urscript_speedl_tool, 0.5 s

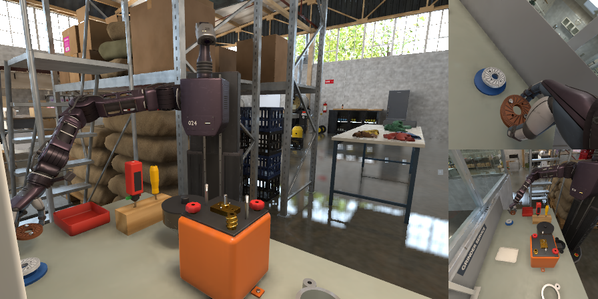R -538 334 613, 0 100 0, -40 0 -91, 57, tips 13 7 105, 20 79 107, 5 76 105, -8 36 47, -18 35 43. Base. Camera 409, 0 18 98, 100 0 0

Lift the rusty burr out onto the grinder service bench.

speedl(in_tool([0.000, -0.002, 0.004, 0.00, 0.00, 0.00]), a=5)
rq_move(121)
set_thumb([0.000, 0.000, 0.000])
set_index([0.000, 0.000, 0.000])
set_middle([0.000, 0.000, 0.000])
set_ring([0.000, 0.000, 0.000])
set_little([0.000, 0.000, 0.000])
set_base([0.000, 0.000, 0.000])
